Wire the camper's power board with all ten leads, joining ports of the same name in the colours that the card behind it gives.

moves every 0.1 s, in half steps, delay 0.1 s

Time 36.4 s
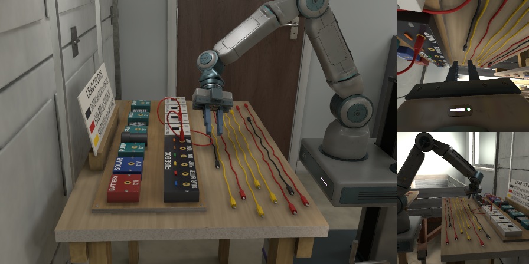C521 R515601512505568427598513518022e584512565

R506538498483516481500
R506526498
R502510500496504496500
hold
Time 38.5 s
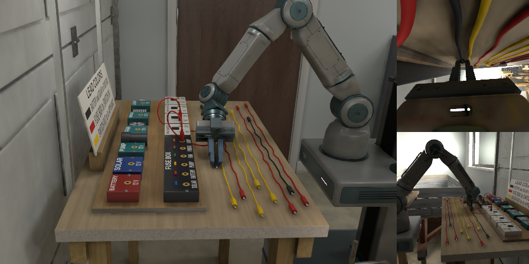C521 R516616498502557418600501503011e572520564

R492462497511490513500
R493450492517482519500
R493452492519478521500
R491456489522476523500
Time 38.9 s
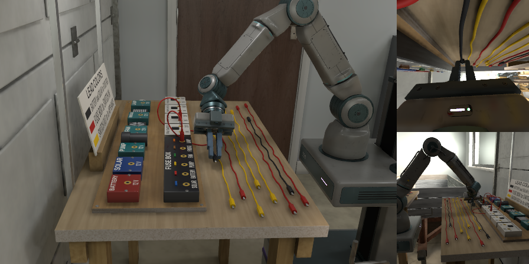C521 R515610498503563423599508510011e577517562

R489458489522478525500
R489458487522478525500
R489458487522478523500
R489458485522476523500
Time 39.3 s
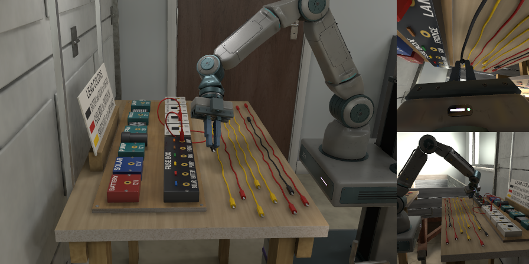C521 R513601495502575434593522528011e583513557

R489458485522476523500
R489460483522476525500
R489460483520478525500
R489460481520478523500
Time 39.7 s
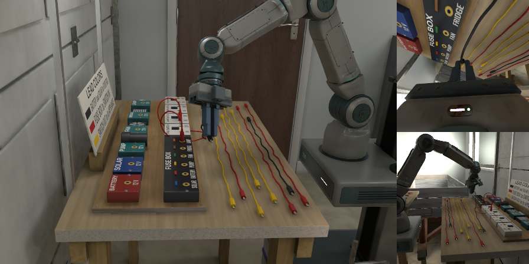C521 R510593492499585447582531548011e587512553

R487462479522478523500
R484468475522478525500
R484470473522476525500
R482472471522476523500
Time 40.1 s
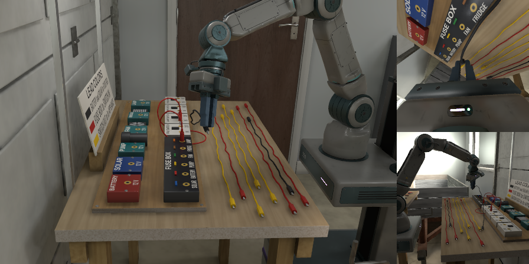C521 R507585488492591460568535565011e589511549

R480476469522478523500
R480482467522478525500
R480488465522476525500
R478494463522476523500
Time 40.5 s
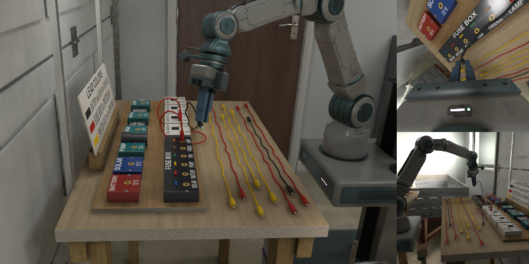C521 R503579482481594473550533580011e588513542

R478500465520478523500
R480508467520478525500
R482514469522476525500
R484524471522476525500
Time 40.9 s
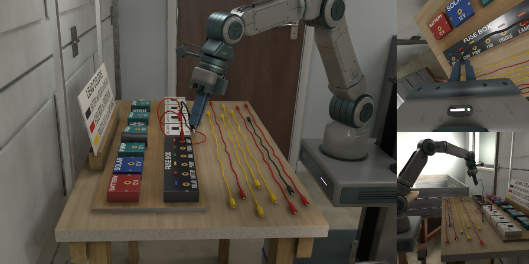C521 R499579474469594483530527592011e587516535

R486530477522478525500
R493534484522478523500
R495538486522478523500
R497538492522478525500
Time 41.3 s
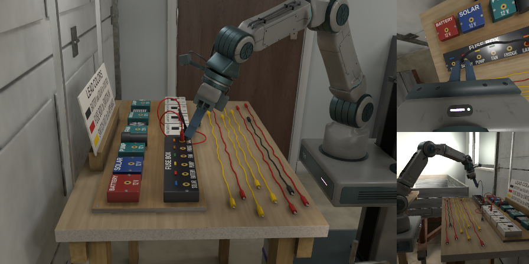C521 R496585469456589492511515598011e588518529

R502540494520478523500
R502550498513484517500
R502558502509492509500
R500542502
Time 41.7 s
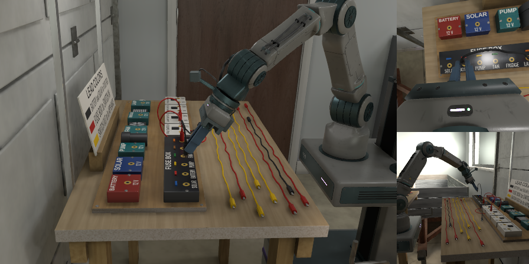C521 R496594467444582496495501600011e591519525

hold
hold
hold
R500500500500498500500
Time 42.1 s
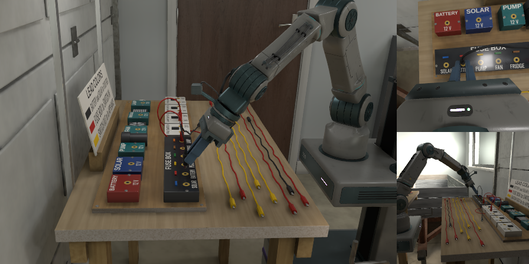C521 R496599468442582497494500600011e591520523

hold
R500510502
R500520502
R500522502
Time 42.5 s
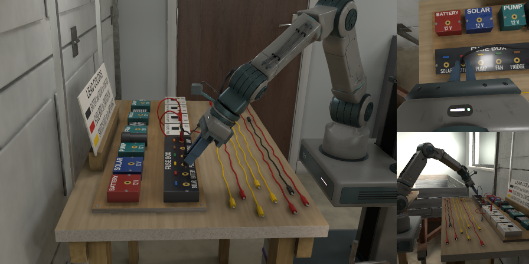C521 R496600468442582496493500600011e591520523

R500516500
R500514500
R500514500
R500512500
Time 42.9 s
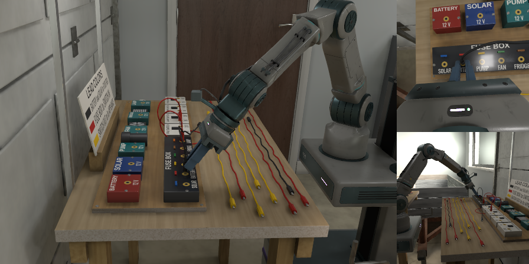C521 R496604468442582496493500600011e591521522

hold
hold
R500514502
R500520502
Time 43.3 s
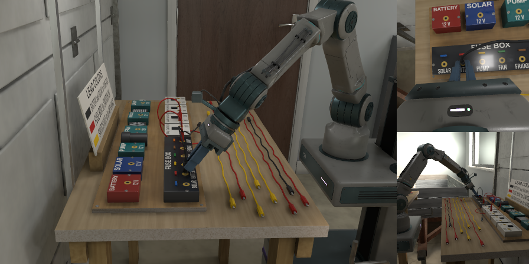C521 R496604468442581496493500600011e591521521

R500526502
R500528502
R500526502
hold
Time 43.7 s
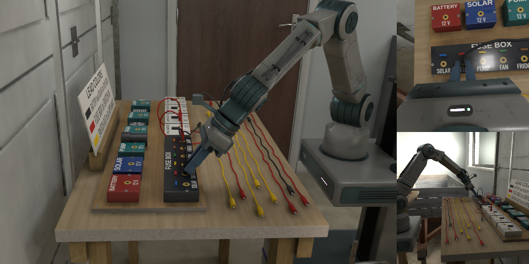C521 R496606468441581496493500600011e591521521

hold
R500508502
R500498502
R500494502
hold
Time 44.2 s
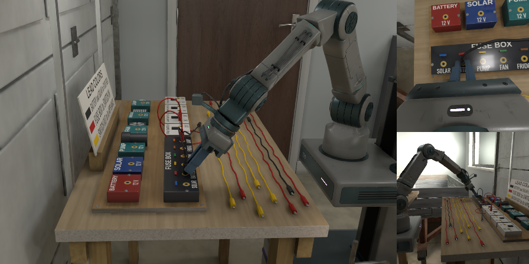C521 R496606468442581496493500600011e591521521

hold
R500494502500502500511
hold
hold
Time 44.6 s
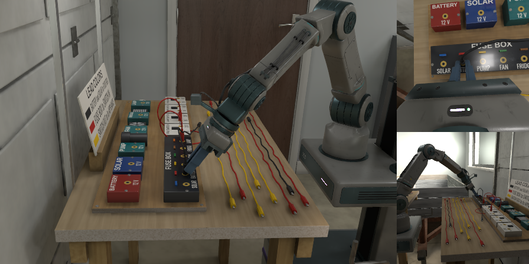C521 R495605468443582496493500600021e590521521

hold
hold
hold
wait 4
R518472507500498500500
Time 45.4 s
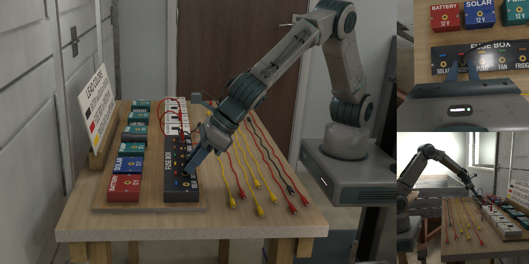C521 R496605468443582497494500600022e590521521

R535444514502496498500
R540428525509488491500
R530436534517480485500
R521442543523476480500
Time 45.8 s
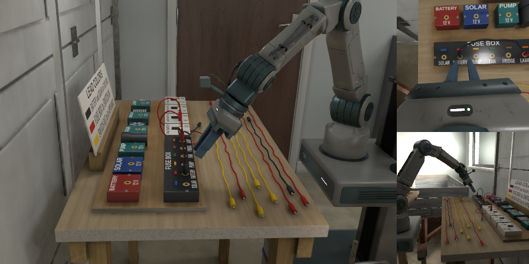C521 R502594471446584497488496599022e595516527

R519446549523476478500
R514456557523476478500
R510464567523474478500
R507476572523474478500
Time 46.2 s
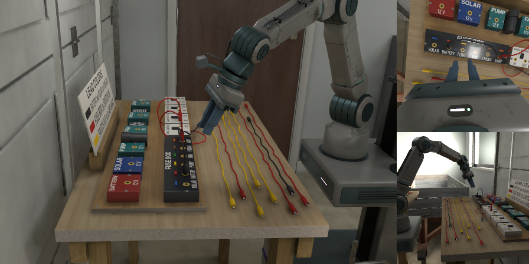C521 R506584483459591503469483594022e595512535

R503484574523474478500
R501494576525476478500
R499498576525476478500
R497504576523476478500
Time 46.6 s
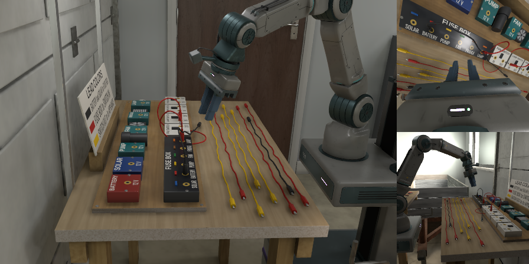C521 R507581498472595513450474582022e593511541

R495504578523474480500
R495506578523474480500
R497506576523476480500
R495506576523476480500
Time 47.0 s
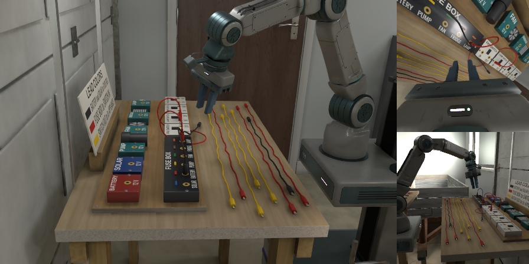C521 R506582514483595524432471567022e590512544

R497506576523476478500
R497510576525474478500
R497512576525474480500
R497516574523476480500
